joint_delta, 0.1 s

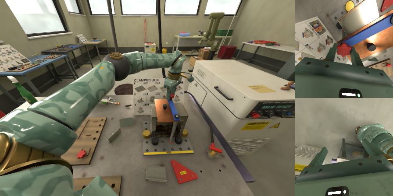R joints 48 119 -53 129 -101 83 -74, 267 -480 251, -1 0 -100, -91 42 1, 110. L joints 110 19 -110 53 -103 101 -99, 631 195 263, 0 0 -100, -99 16 0, 41. Torso joints 311. Base. Head 33 37. Camera 149 47 611, 67 44 -60, 55 -84 0

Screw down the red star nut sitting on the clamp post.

R499499500500500500500500 L504493488490508502318489 B500500500
